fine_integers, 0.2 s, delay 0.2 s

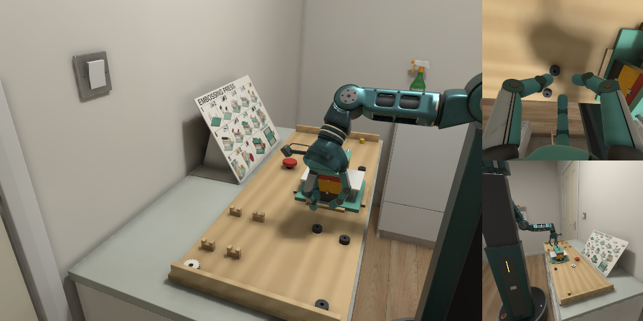R 138 -427 91, 0 0 -100, -90 43 0, 36, tips 0 -26 152, 22 13 153, -23 13 152. Base. Camera 865 -305 528, -83 -38 -42, -41 91 -1
13826,-42726,9099,16804,-26506,14,3591,0,-2625,15226,2240,1293,15267,-2308,1332,15221,0,0,0

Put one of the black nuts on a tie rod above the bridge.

15532,-42683,7086,18216,-25649,40,3602,0,-2646,15232,2240,1363,15278,-2322,1352,15285,-3,0,-4
